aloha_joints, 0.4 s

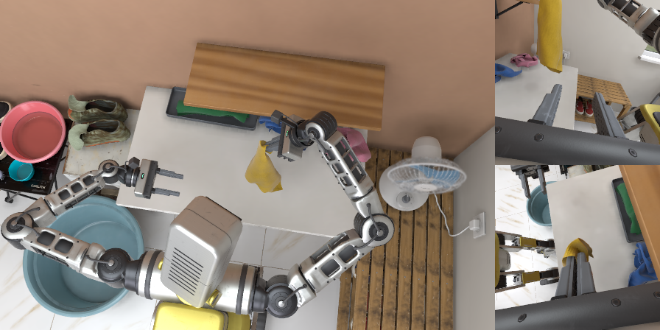R joints 112 47 -80 88 -51 89 -39, 442 -134 1170, 0 57 -82, 100 0 0, 3. L joints 83 83 -96 124 -12 47 -95, 330 134 1022, 0 -98 -18, -100 0 0, 45. Torso joints 370. Base. Camera -19 -168 2320, 32 7 -94, 16 -99 -2
[1.447, 1.441, -1.682, 2.167, -0.216, 0.814, -1.657, 0.41, 1.961, 0.816, -1.404, 1.535, -0.882, 1.558, -0.675, 0.02, 0.370, 0.000, 0.000, 0.000]

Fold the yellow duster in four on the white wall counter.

[1.447, 1.441, -1.682, 2.167, -0.216, 0.814, -1.657, 0.41, 1.962, 0.814, -1.404, 1.534, -0.884, 1.560, -0.679, 0.04, 0.370, 0.000, 0.000, 0.000]
